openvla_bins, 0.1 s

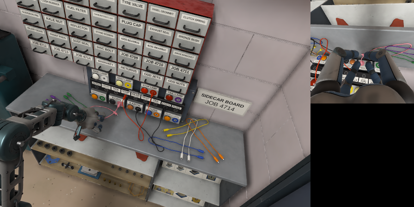R -300 95 1019, 19 24 95, -48 -82 31, 34, tips 0 -26 157, 20 0 158, 0 27 157, -20 0 157. Base. Camera 1644, 14 -70 -70

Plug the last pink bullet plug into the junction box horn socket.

123 130 133 119 134 155 54 128 128 128 128 128 128 128 128 128 128 128 128 128 128 128
